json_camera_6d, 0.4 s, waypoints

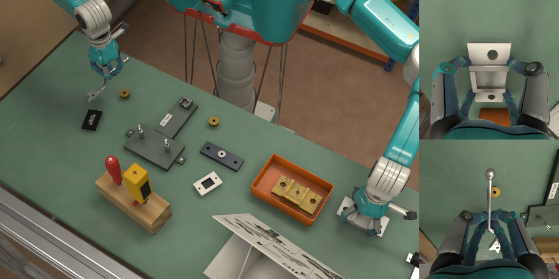R -282 -188 1332, 1 55 84, 11 83 -54, 6, tips 0 -10 122, 10 0 122, 0 10 122, -9 0 122. L 388 193 1196, 2 53 85, 22 82 -52, 80, tips 0 46 123, 46 0 123, 0 -47 123, -46 0 123. Base. Camera 1130, -2 -54 -84
{"right": {"position": [-0.282, -0.188, 1.332], "rotation": [0.994, -0.101, 0.053, 0.113, 0.831, -0.545], "gripper": 0.006, "thumb": [0.000, -0.010, 0.122], "index": [0.010, 0.000, 0.122], "middle": [0.000, 0.010, 0.122], "ring": [-0.009, 0.000, 0.122]}, "left": {"position": [0.388, 0.193, 1.196], "rotation": [0.974, -0.198, 0.107, 0.225, 0.823, -0.522], "gripper": 0.080, "thumb": [0.000, 0.046, 0.123], "index": [0.046, 0.000, 0.123], "middle": [0.000, -0.047, 0.123], "ring": [-0.046, 0.000, 0.123]}, "base": [0.000, 0.000, 0.000]}

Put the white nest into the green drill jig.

{"right": {"position": [-0.282, -0.188, 1.331], "rotation": [0.994, -0.100, 0.053, 0.113, 0.831, -0.545], "gripper": 0.000, "thumb": [0.000, 0.004, 0.113], "index": [-0.010, -0.001, 0.109], "middle": [-0.001, -0.012, 0.107], "ring": [0.013, -0.001, 0.106]}, "left": {"position": [0.388, 0.176, 1.169], "rotation": [0.977, -0.190, 0.101, 0.215, 0.825, -0.522], "gripper": 0.065, "thumb": [0.000, 0.032, 0.121], "index": [0.022, 0.002, 0.118], "middle": [0.000, -0.023, 0.119], "ring": [-0.022, 0.002, 0.118]}, "base": [0.000, 0.000, 0.000]}
